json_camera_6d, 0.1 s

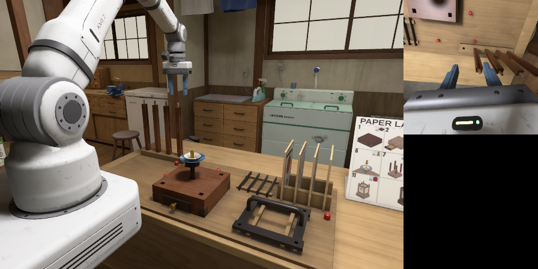R -98 -175 1014, 1 95 30, -95 -9 31, 51. Base. Camera 482, -2 -95 -30
{"arm": {"position": [-0.098, -0.175, 1.014], "rotation": [-0.317, 0.287, -0.904, -0.948, -0.087, 0.305], "gripper": 0.051}, "base": [0.000, 0.000, 0.000]}

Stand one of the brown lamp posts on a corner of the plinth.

{"arm": {"position": [-0.106, -0.167, 1.061], "rotation": [-0.446, 0.273, -0.852, -0.895, -0.127, 0.428], "gripper": 0.051}, "base": [0.000, 0.000, 0.000]}
